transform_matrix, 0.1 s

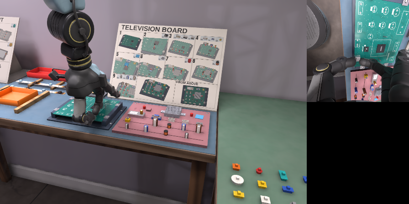R 559 -152 26, 20 -3 -98, 97 -10 21, 7, tips 0 -17 158, 30 117 163, 0 14 160, -30 117 164. Camera -27 -426 379, 89 14 -43, 16 -99 2
matrix: 0.104 0.974 0.204 0.559 0.995 -0.100 -0.027 -0.152 -0.006 0.205 -0.979 0.026; gripper: 0.007; thumb: 0.000 -0.017 0.158; index: 0.030 0.117 0.163; middle: 0.000 0.014 0.160; ring: -0.030 0.117 0.164

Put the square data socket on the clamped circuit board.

matrix: 0.104 0.974 0.204 0.559 0.995 -0.100 -0.028 -0.152 -0.006 0.206 -0.979 0.027; gripper: 0.009; thumb: 0.000 -0.018 0.158; index: 0.030 0.120 0.160; middle: 0.000 0.015 0.160; ring: -0.030 0.124 0.158
